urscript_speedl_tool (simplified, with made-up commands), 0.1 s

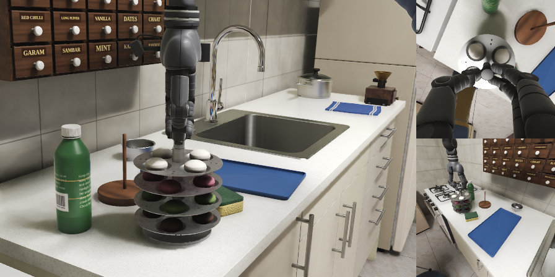R -44 202 826, 0 100 0, -4 0 100, 17, tips 0 -20 175, 15 20 177, -15 20 177. Camera 1307, 1 25 97, 100 -4 0

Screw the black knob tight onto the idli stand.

speedl(in_tool([0.005, -0.001, 0.000, 0.00, 0.00, 1.70]), a=5)
rq_move(251)
set_thumb([0.000, 0.000, 0.000])
set_index([0.000, 0.000, 0.000])
set_middle([0.000, 0.000, 0.000])
